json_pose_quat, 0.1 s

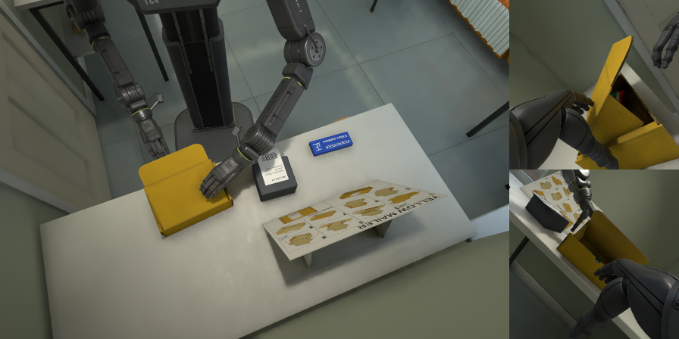R 331 -143 802, 40 15 -91, 85 31 42, 81, tips 12 -10 103, 18 89 104, 3 90 105, -10 90 102, -24 88 86. L 497 19 852, 16 -34 -93, -48 80 -37, 81, tips 13 11 103, 19 -88 104, 3 -90 105, -11 -90 102, -24 -88 86. Base. Camera 837 85 1740, -38 6 -92, 15 99 0
{"right": {"position": [0.331, -0.143, 0.802], "rotation": [0.123, 0.558, 0.801, 0.179], "gripper": 0.081, "thumb": [0.012, -0.010, 0.103], "index": [0.018, 0.089, 0.104], "middle": [0.003, 0.090, 0.105], "ring": [-0.010, 0.090, 0.102], "little": [-0.024, 0.088, 0.086]}, "left": {"position": [0.497, 0.019, 0.852], "rotation": [0.032, -0.257, 0.947, -0.188], "gripper": 0.081, "thumb": [0.013, 0.011, 0.103], "index": [0.019, -0.088, 0.104], "middle": [0.003, -0.090, 0.105], "ring": [-0.011, -0.090, 0.102], "little": [-0.024, -0.088, 0.086]}, "base": [0.000, 0.000, 0.000]}

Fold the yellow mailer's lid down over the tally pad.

{"right": {"position": [0.332, -0.143, 0.803], "rotation": [0.123, 0.560, 0.800, 0.179], "thumb": [0.012, -0.010, 0.104]}, "left": {"position": [0.485, 0.016, 0.831], "rotation": [0.033, -0.290, 0.949, -0.120], "index": [0.018, -0.080, 0.106]}}
